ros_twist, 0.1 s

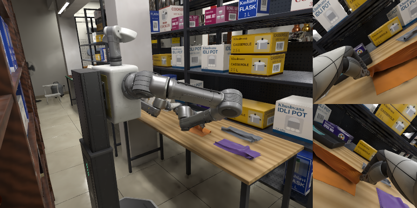R 564 -141 74, 43 5 -90, 90 -1 43, 0, tips 17 40 135, 19 53 135, 7 48 68, -11 47 60. L 570 85 75, 42 -5 -90, -91 0 -42, 0, tips 17 -43 135, 18 -54 135, 7 -49 68, -11 -47 60. Base. Camera -340 -1016 597, 51 82 -28, 84 -54 -6

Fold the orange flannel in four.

right_twist: {linear: {x: 0.078, y: -0.009, z: 0.052}, angular: {x: 0.07, y: 0.25, z: -0.01}}
right_gripper: {position: 0.000}
right_thumb: {thumb_x: 0.000, thumb_y: 0.000, thumb_z: 0.000}
right_index: {index_x: 0.000, index_y: 0.000, index_z: 0.000}
right_middle: {middle_x: 0.000, middle_y: 0.000, middle_z: 0.000}
right_ring: {ring_x: 0.000, ring_y: 0.000, ring_z: 0.000}
left_twist: {linear: {x: 0.067, y: 0.007, z: 0.057}, angular: {x: 0.02, y: 0.34, z: 0.00}}
left_gripper: {position: 0.000}
left_thumb: {thumb_x: 0.000, thumb_y: 0.000, thumb_z: 0.000}
left_index: {index_x: 0.000, index_y: 0.000, index_z: 0.000}
left_middle: {middle_x: 0.000, middle_y: 0.000, middle_z: 0.000}
left_ring: {ring_x: 0.000, ring_y: 0.000, ring_z: 0.000}
cmd_vel: {linear: {x: 0.000, y: 0.000}, angular: {z: 0.00}}
